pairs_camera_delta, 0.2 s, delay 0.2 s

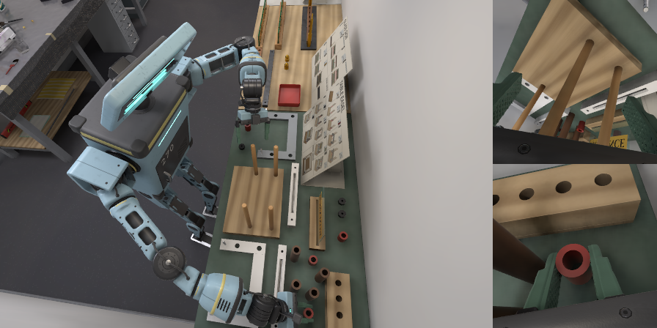R 213 511 891, 82 33 46, -5 86 -52, 30. L 27 -106 1085, 2 88 48, 95 -16 27, 110. Base. Camera 1084, -9 -52 -85

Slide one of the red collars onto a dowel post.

R: position x=-10 y=-52 z=-85 rotation rx=+0.0 ry=-0.1 rz=+0.0 grip=-30 | L: position x=+0 y=+0 z=+0 | base forward=+0 left=+0 turn_left=+0.0
